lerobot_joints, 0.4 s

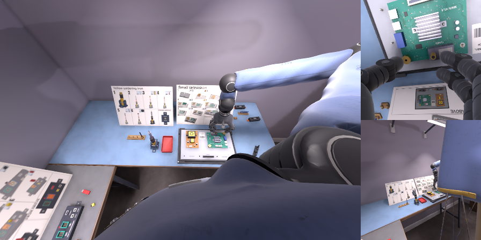R joints 91 73 -115 137 -81 -17 102, 411 -442 870, -8 -11 -99, 63 77 -14, 55, tips 0 -39 177, 15 39 178, -15 37 178. Torso joints 767. Base. Head -22 54. Camera 122 -36 1573, 54 -22 -81, -37 -93 0
{"j1.pos": 90.5, "j2.pos": 73.5, "j3.pos": -115.2, "j4.pos": 136.6, "j5.pos": -80.6, "j6.pos": -16.9, "j7.pos": 101.9, "grip.pos": 36, "thumb_x.pos": 0.0, "thumb_y.pos": -39.4, "thumb_z.pos": 177.0, "index_x.pos": 15.2, "index_y.pos": 39.2, "index_z.pos": 178.4, "middle_x.pos": -15.2, "middle_y.pos": 36.8, "middle_z.pos": 177.9, "t1.pos": 767.3, "forward.pos": 0.0, "left.pos": 0.0, "turn_left.pos": 0.0, "pan.pos": -22.0, "tilt.pos": 54.1}

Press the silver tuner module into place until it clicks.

{"j1.pos": 90.3, "j2.pos": 73.2, "j3.pos": -115.2, "j4.pos": 135.8, "j5.pos": -80.8, "j6.pos": -15.8, "j7.pos": 101.5, "grip.pos": 36, "thumb_x.pos": 0.0, "thumb_y.pos": -39.5, "thumb_z.pos": 176.9, "index_x.pos": 15.2, "index_y.pos": 39.6, "index_z.pos": 178.4, "middle_x.pos": -15.2, "middle_y.pos": 37.8, "middle_z.pos": 178.1, "t1.pos": 767.3, "forward.pos": 0.0, "left.pos": 0.0, "turn_left.pos": 0.0, "pan.pos": -22.0, "tilt.pos": 54.1}
